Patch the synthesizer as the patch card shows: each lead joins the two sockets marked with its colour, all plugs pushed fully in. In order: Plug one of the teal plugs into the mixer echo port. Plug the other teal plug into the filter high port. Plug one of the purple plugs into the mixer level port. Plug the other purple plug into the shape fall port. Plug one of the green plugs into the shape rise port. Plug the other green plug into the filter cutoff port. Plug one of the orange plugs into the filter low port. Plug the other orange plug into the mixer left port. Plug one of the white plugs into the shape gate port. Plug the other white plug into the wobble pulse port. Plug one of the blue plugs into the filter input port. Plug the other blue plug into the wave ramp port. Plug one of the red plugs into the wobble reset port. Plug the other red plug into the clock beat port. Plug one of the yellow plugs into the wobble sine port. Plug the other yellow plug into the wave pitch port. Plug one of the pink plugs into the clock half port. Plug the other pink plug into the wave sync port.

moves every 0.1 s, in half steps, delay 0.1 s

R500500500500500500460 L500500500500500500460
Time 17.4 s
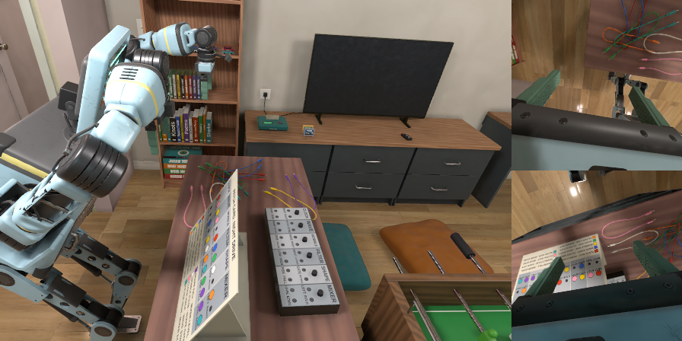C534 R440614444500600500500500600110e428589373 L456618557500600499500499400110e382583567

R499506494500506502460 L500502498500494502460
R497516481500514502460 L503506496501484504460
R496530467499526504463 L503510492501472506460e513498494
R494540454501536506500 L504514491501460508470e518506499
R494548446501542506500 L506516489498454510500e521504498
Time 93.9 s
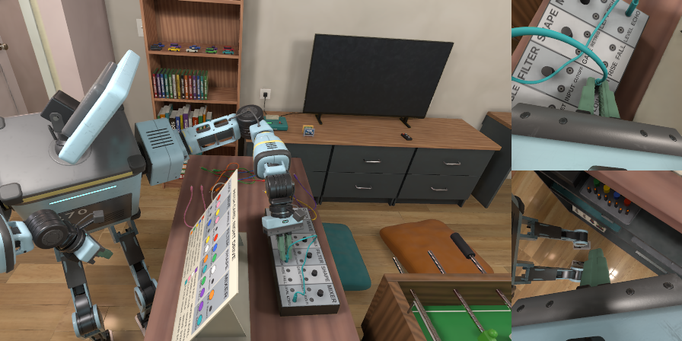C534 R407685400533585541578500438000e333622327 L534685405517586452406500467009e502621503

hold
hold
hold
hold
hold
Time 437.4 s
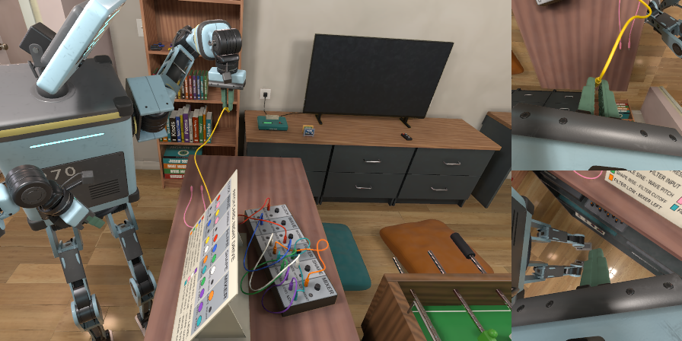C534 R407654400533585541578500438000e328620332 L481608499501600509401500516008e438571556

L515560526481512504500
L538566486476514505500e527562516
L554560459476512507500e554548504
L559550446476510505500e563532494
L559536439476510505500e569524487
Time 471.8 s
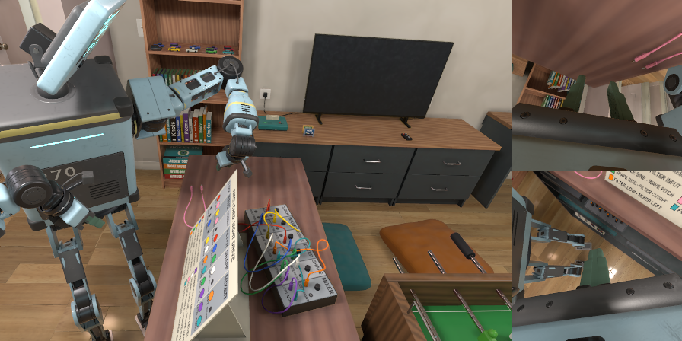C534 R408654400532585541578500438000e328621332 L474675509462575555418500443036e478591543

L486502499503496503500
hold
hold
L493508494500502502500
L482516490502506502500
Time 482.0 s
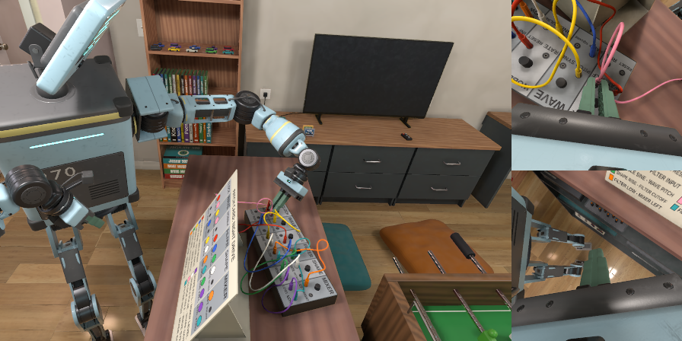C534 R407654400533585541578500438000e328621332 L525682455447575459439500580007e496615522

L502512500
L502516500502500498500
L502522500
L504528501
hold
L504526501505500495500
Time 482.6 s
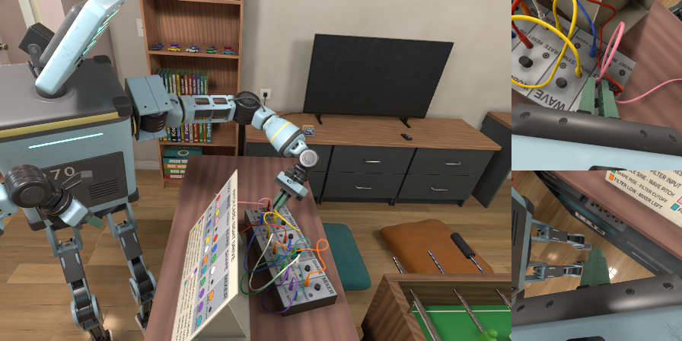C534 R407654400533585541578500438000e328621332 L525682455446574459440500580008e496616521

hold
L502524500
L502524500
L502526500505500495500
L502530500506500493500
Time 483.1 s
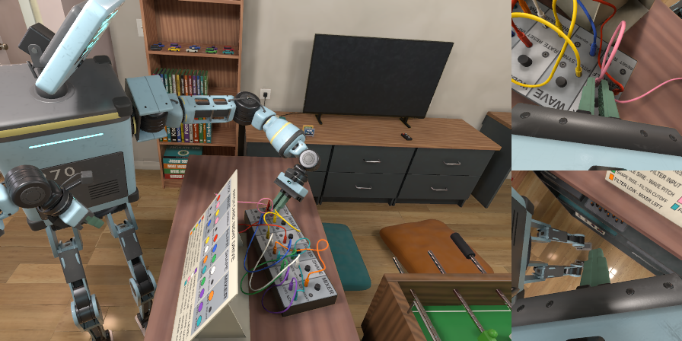C534 R407654400533585541578500438000e328621332 L525683455447574459440500580008e496616521

L502532500506500491500
L502534502508500492500
hold
hold
hold
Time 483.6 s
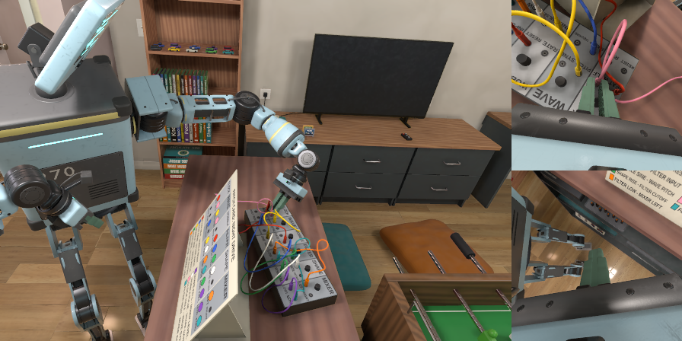C534 R407654400533585541578500438000e328621332 L525684455449576460440501580008e496615521

L502518502
L502506502505500495510
L502504500505500497509
L500500500
hold
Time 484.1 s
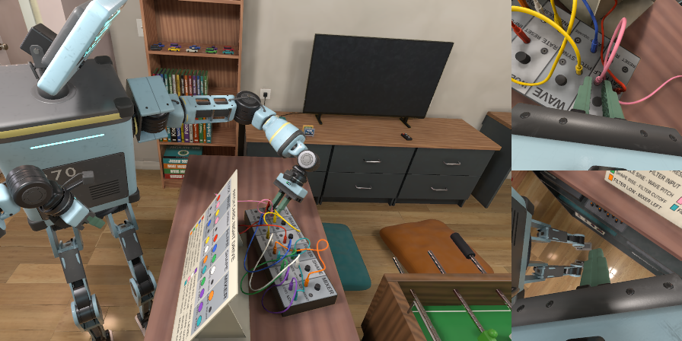C534 R408654400533585541578500438000e328621332 L525684455450578462440500580017e496615522

L500498500500500498500
hold
L500502500
hold
hold
hold
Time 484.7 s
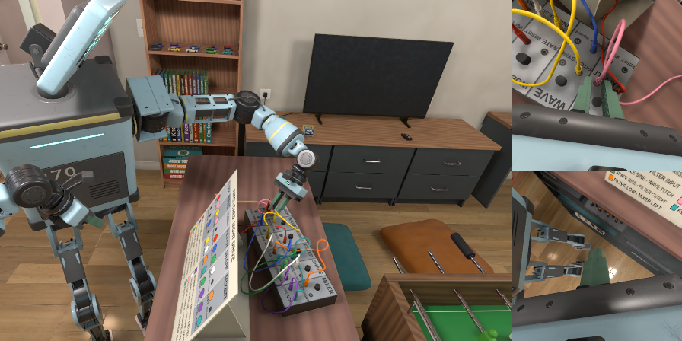C534 R408654400533585541578500438000e328620332 L525684455450578462440500580017e496615522

hold
L507484506503500497500
L512464511506500493500
L517442514508500490500
L523428517511500488500
L524424520511500488500
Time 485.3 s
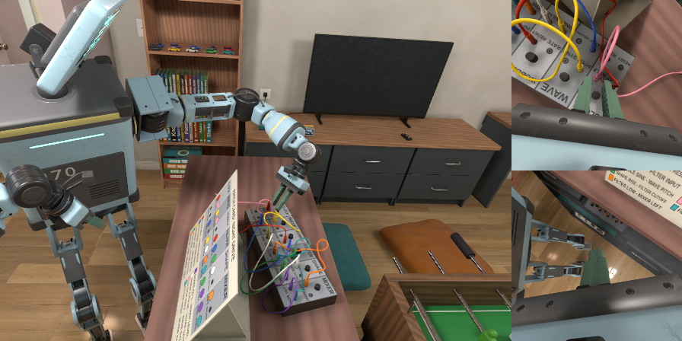C534 R408654400533585541578500438000e328621332 L527676457454582465440500580017e495612524

L523430517509500488500
L519444515508500490500
L512460511506500493500
L507480504503500497500
hold
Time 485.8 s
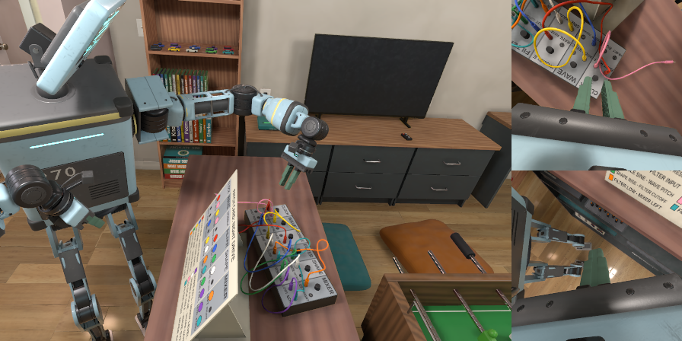C534 R407654400533585541578500438000e328621332 L533659461463589472439500580017e494609526

hold
hold
L492500510505492495519
L483498523511482488500
L476494536516470483500
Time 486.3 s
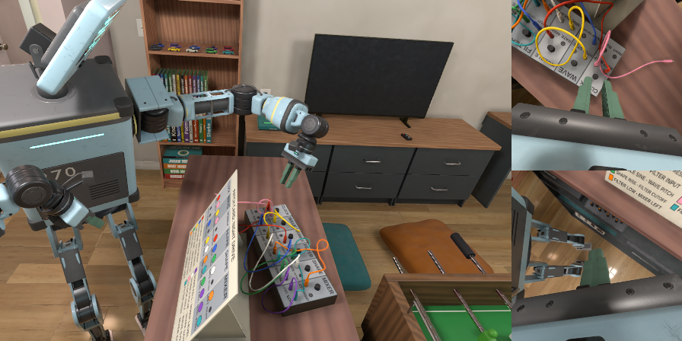C534 R408654400532585541578500438000e328621332 L532658463467591474436499577027e491607530

L469494546521462480500e452466561
L464492553525458479500e448466558
L461490555529456480500e450470550
L461490557533454483500
L460492559534454485500
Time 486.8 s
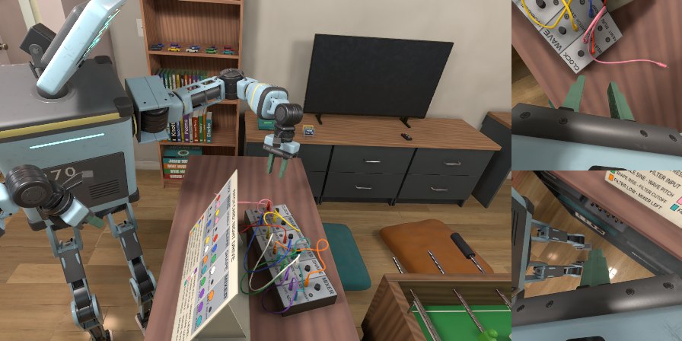C534 R407654400533585541578500438000e328620332 L524656475491599486414500552036e480599543

L459492556534454487500
L454498551535454491500
L452508541536454496500
L448520531537454498500
L444532520537454500500e530512476
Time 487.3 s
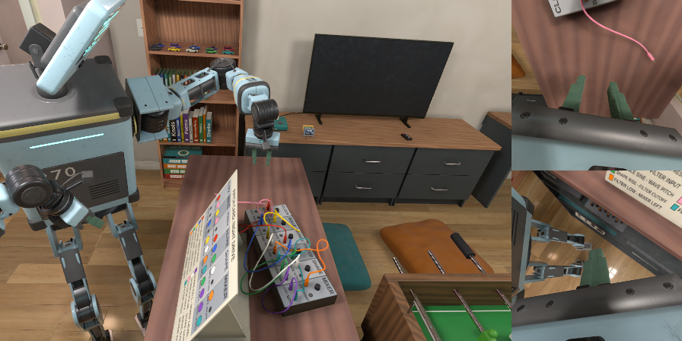C534 R407654400533585541578500438000e328621332 L512656489502598518401500510036e474592547

L442540512536454504500
L441544505535454508500
L438546503537454510500
L436546502536454514500
L434548502533454516500
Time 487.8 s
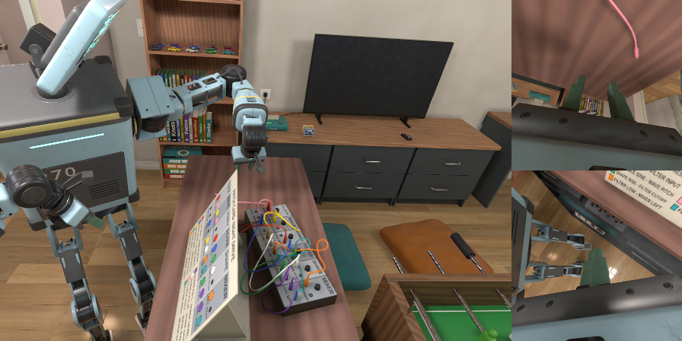C534 R408654400533585541578500438000e328621332 L494668493480584550407500463036e486600536

L435556498529456517500
L438564494525460518500
L448568493519468516500
L461566493514478511500
L471552493508486508500
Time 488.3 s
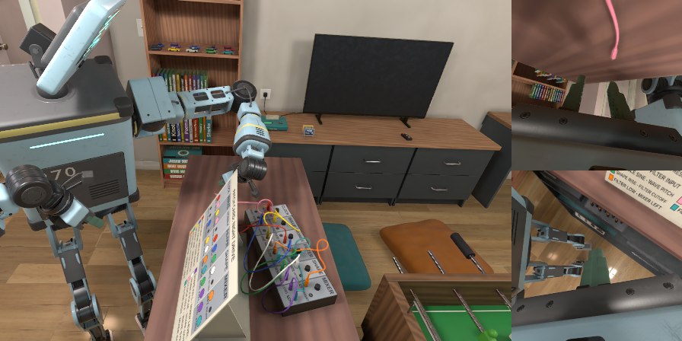C534 R408654400533585541578500438000e328621332 L477684492448565556427500432036e493612527

L480538496505490505500
L492520498
hold
hold
L500500500
hold
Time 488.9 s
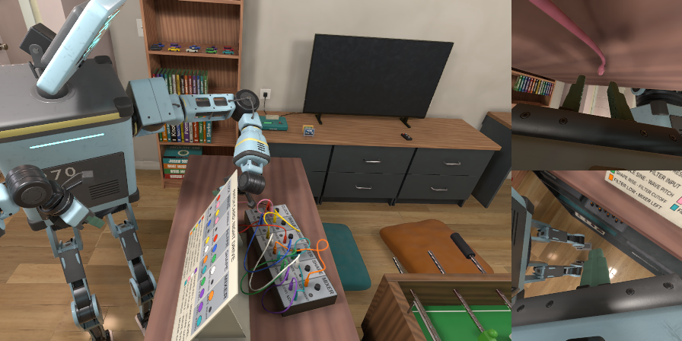C534 R407654400533585541578500438000e328621332 L474691491443561555431500428036e494615525

L500502500500502500484
L500506498500504500500
L498508498500506500500
L498510498
L498510498498504500500
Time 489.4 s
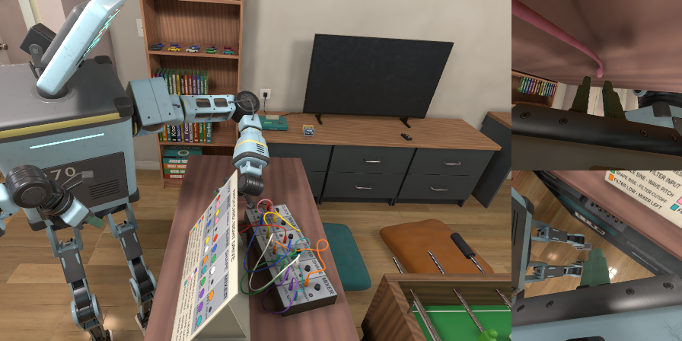C534 R407654400533585541578500438000e328621332 L474693491445561556429500430020e495617524

L500510500
L500510500
L500512500
L500512500
L500510500
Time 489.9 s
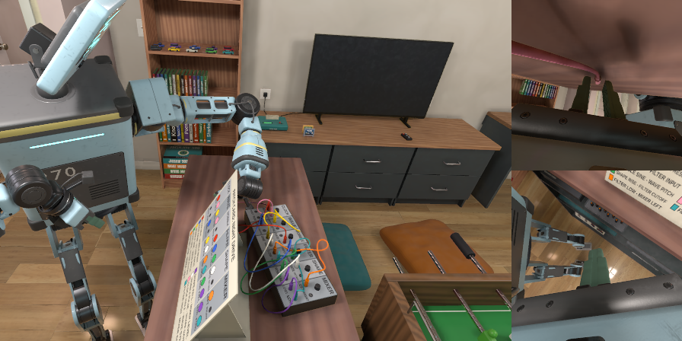C534 R407654400533585541578500438000e328621332 L473696491446562557428500431020e495618523

L500510500
L500500500
hold
hold
hold
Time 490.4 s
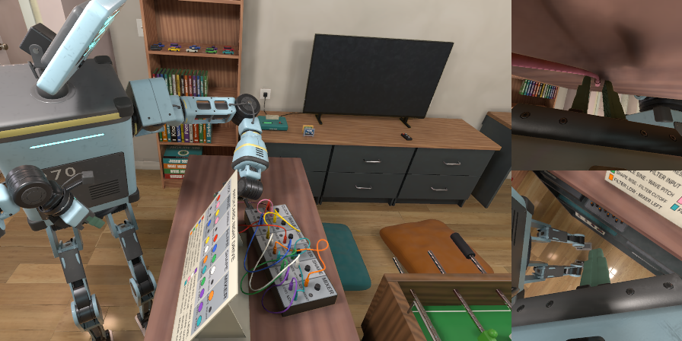C534 R408654400533585541578500438000e328621332 L474696491446562557428500431020e495618523

hold
hold
L500500500500500500480
hold
hold
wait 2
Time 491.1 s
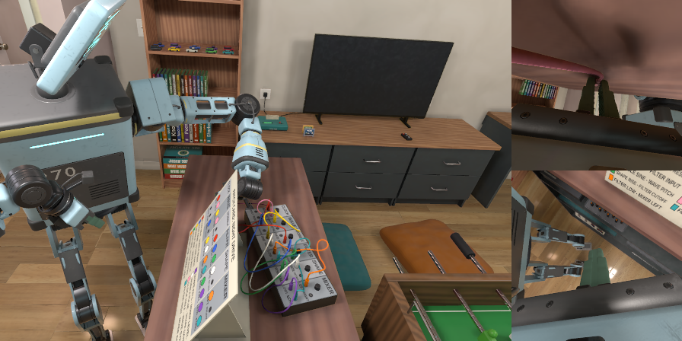C534 R408654400533585541578500438000e328621332 L474696491446562557428500431008e495618523

hold
L507484504498502498500
L519464508497504495500
L534444514492508492500
L544432514488514491500
L555428512486522489500
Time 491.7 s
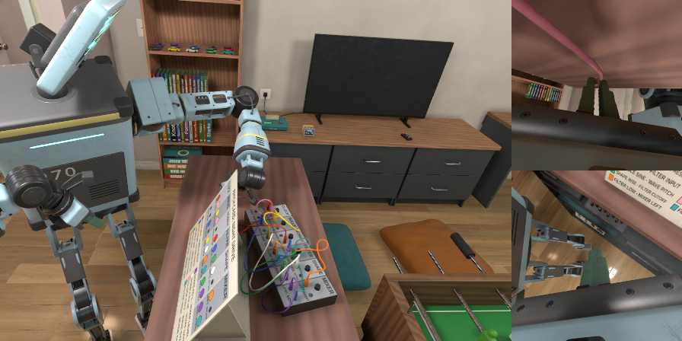C534 R408654400533585541578500438000e328621332 L480685493453569556423500436008e492609528

L564426508483528486500
L571426505480532487500
L573430502478536487500
L576432500476538488500
L574432498475536490500
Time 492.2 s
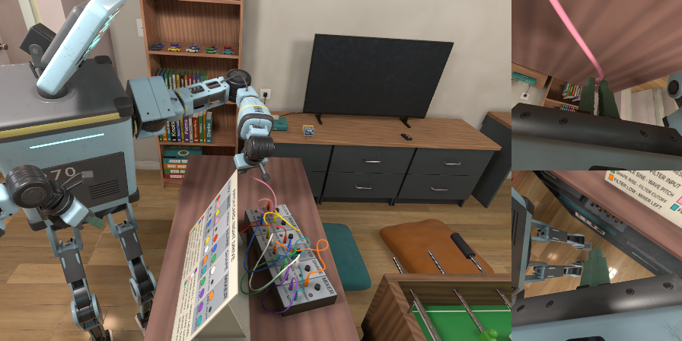C534 R407654400533585541578500438000e328621332 L500665494479584551407499463008e486598536

L575430494473538492500
L574432488471540493500
L574438473468542495500
L573442459464544496500
L568450443463546500500
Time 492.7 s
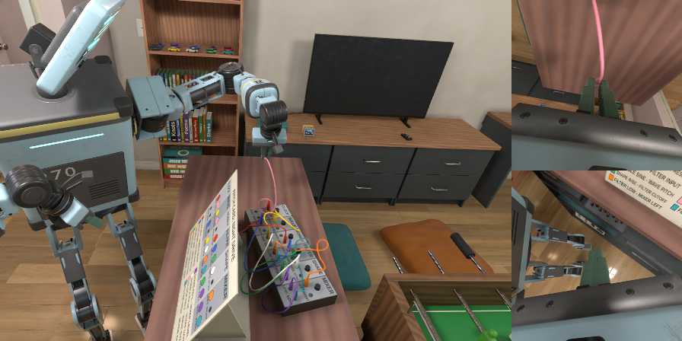C534 R407654400533585541578500438000e328621332 L519648489498595531400499496008e481594540

L562456434462546504500
L559460427461546508500
L555462426461546512500
L548472425462546514500
L540482423464544516500
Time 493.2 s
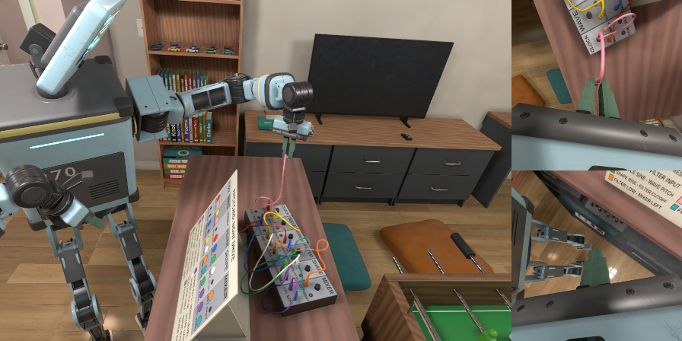C534 R407654400533585541578500438000e328621332 L535637471496600494408499539008e489602533

L528504418465542521500
L517528416466540523500
L503550421468536524500
L491564428472532523500
L487566438479526522500e513532452
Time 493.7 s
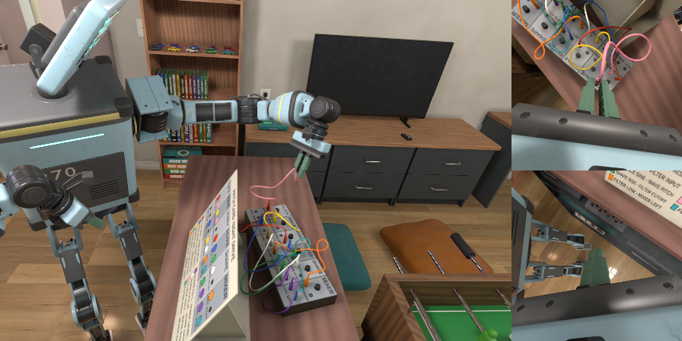C534 R408654400533585541578500438000e328621332 L540643448468590469430499571008e499615514

L487558448483522521500
L491544459486516515500
L494532472492512510500
L497516485497506505500
hold
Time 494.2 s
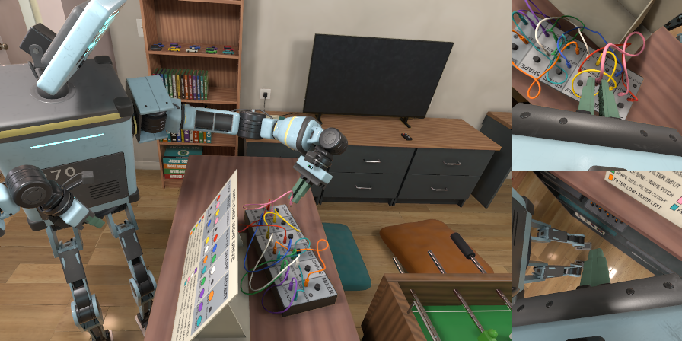C534 R408654400533585541578500438000e328621332 L537656437450579465443500582008e502623501

L500500502500500500500
hold
hold
L500508498
L500518498498500500500
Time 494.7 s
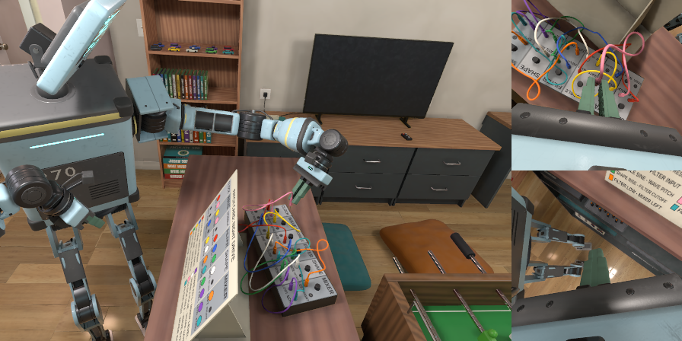C534 R408654400533585541578500438000e328621332 L537656437449579465443500582008e502623500

L500530498
L500538498
L500542498
L501544496
L499546496
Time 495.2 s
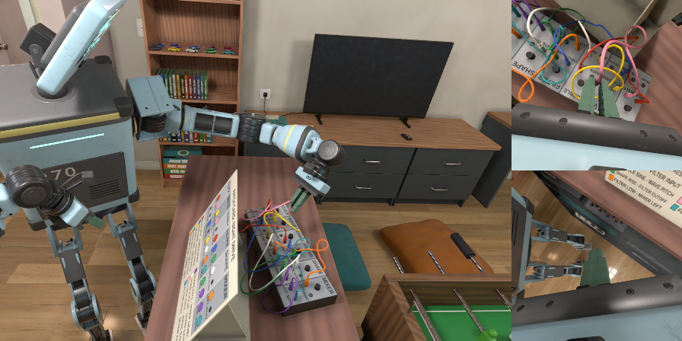C534 R408654400533585541578500438000e328621332 L537666436449579464443500582008e502626500

L495546497
L484540497
L476534497
L474524507
L476514517
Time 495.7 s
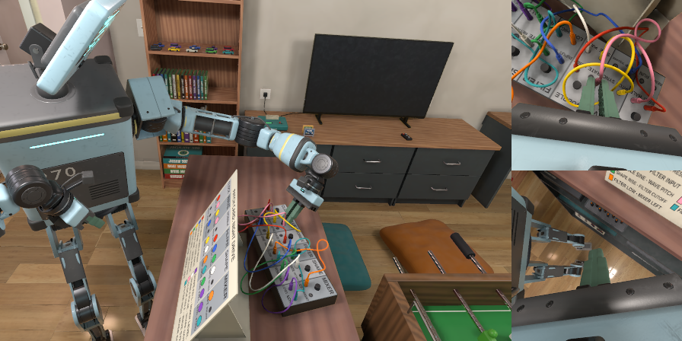C534 R408654400533585541578500438000e328621332 L533677436450579465443500582008e501630502

L483506521
L488502516
L494500507
hold
hold
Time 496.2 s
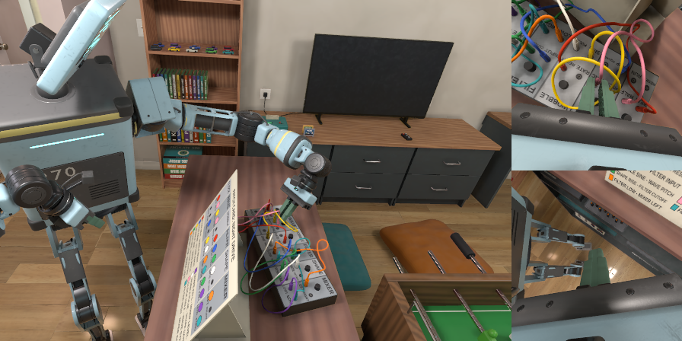C534 R407654400533585541578500438000e328621332 L530678439450579464443500582008e499628509

L500500500
L500504502
L498508502500500502500
L498510500
L500510500
L500510500
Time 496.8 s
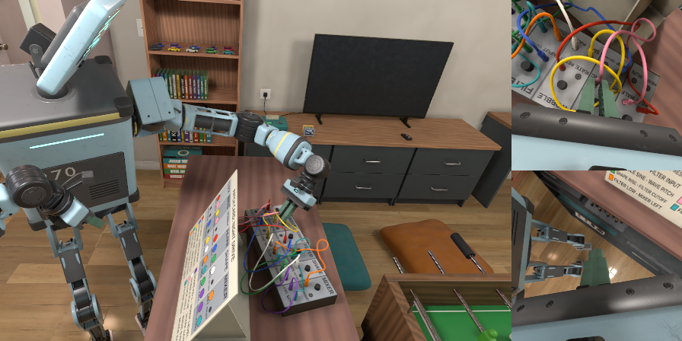C534 R408654400533585541578500438000e328621332 L529680439449578464443500582008e499628509

L500510500
L500510500
L500512500
L500514500
L500516500
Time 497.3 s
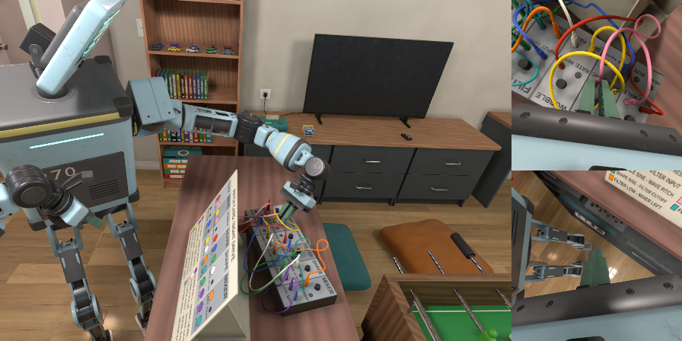C534 R407654400533585541578500438000e328621332 L529682439449578464443500582008e499629509

L500518500
L498518500
L500500500
hold
hold
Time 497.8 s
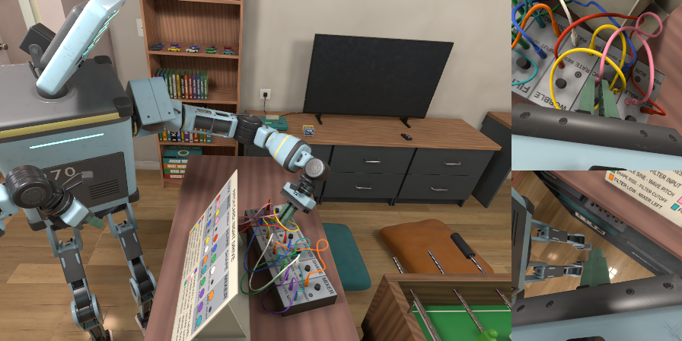C534 R407655400532585541578500438000e328621332 L529683439449578464443500582008e499630508

hold
hold
hold
L500502500
L500506500
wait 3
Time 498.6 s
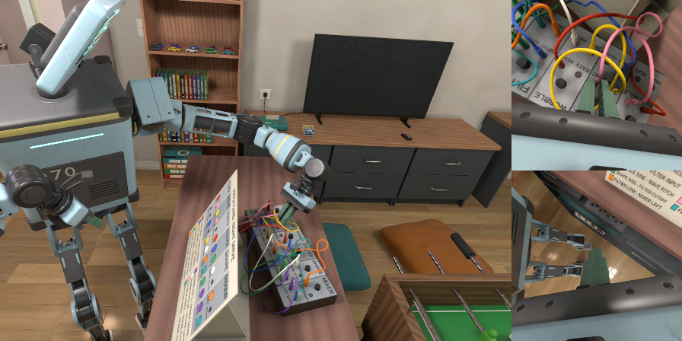C534 R407654400533585541578500438000e328621332 L529683439449578464443500582008e499630508

L500510500502500498500
L500516500
L502520500
L502524500503500497500
L502524500505500497500
hold
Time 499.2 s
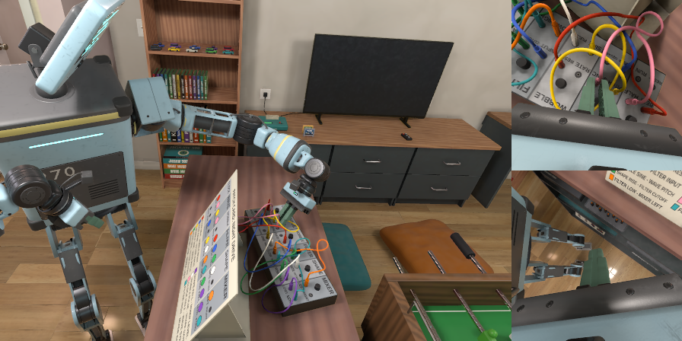C534 R407654400533585541578500438000e328621332 L529683439449578464443501582008e499630508

hold
L502528502505500495500
L503532503506500493500
L503536503508500493500
L503536503508500493500
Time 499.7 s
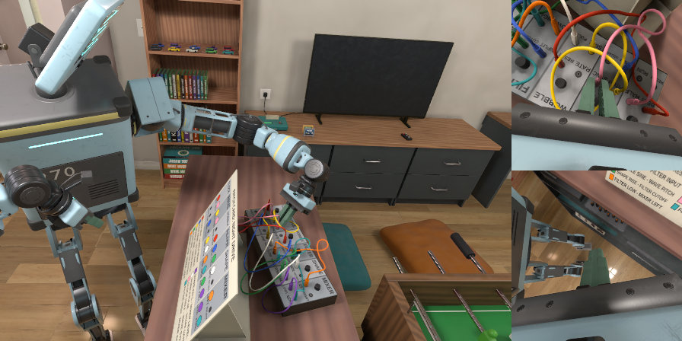C534 R407654400533585541578500438000e328621332 L529684439450579464443501582008e499630508

L503534503
hold
hold
L503520503
L502508502505500495510
L502506502505500495509
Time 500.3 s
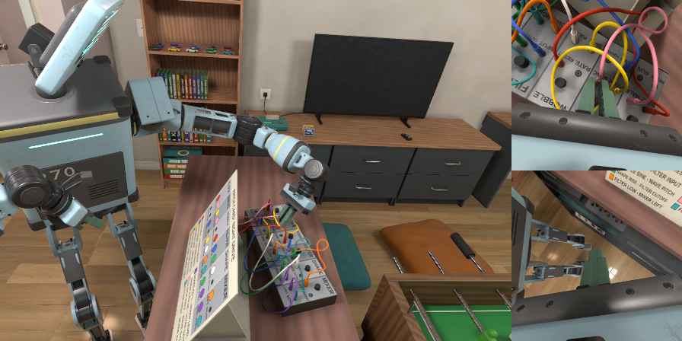C534 R407655400533585541578500438000e328621332 L530684440451580466443500582013e499630508

L502502500
hold
hold
hold
hold
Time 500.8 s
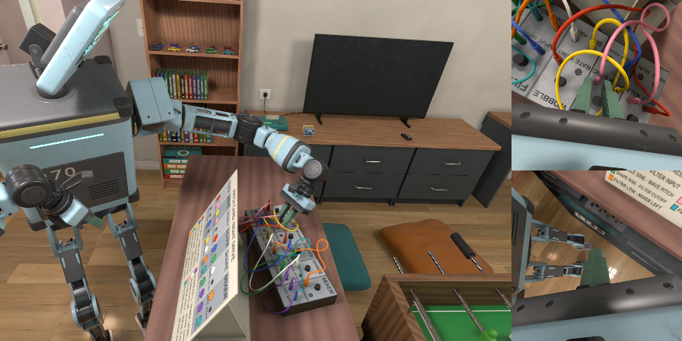C534 R407654400533585541578500438000e328620332 L530685440452581467443500582017e499630508

hold
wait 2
L505484503503500497500
L510462508504500493500
L517440514507500489500
L523426517509500486500
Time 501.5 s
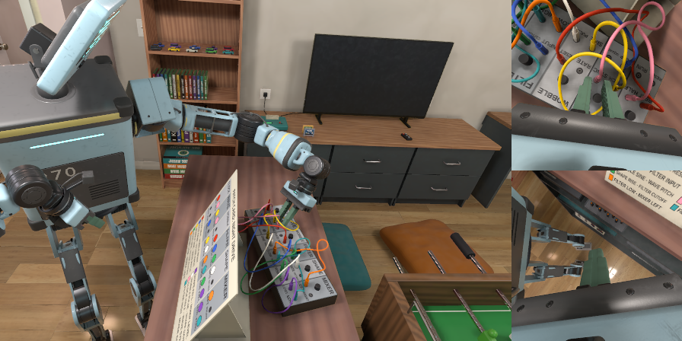C534 R408654400533585541578500438000e328621332 L531680440454583468443500582017e499628510

L523422517509500486500
L521428517509500488500
L518444512508500490500
L514462509506500493500
L507480506503500497500
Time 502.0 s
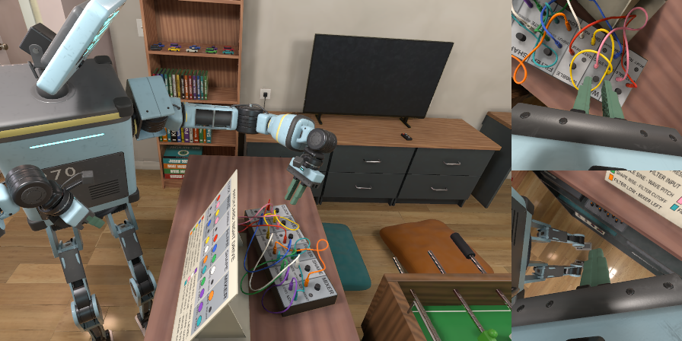C534 R407654400533585541578500438000e328621332 L537661445465590475443500582017e500621510

hold
hold
hold
L502486509502496500540
L503468523502492500540
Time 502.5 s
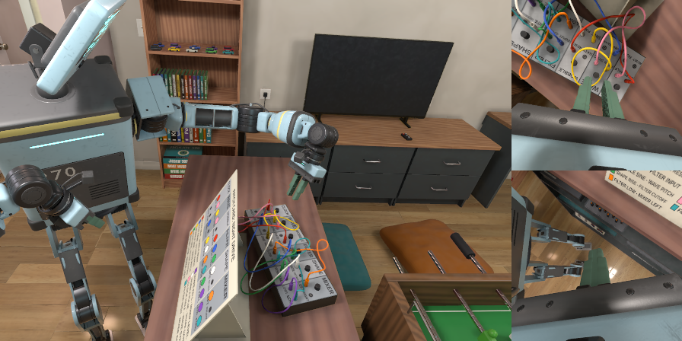C534 R408654400533585541578500438000e328621332 L538658446467591477443500582017e500621510

L502450539500488500540
L498442553500484500540
L493442568500478500540
L487448577500474500540
L481460584502472500531e444416586
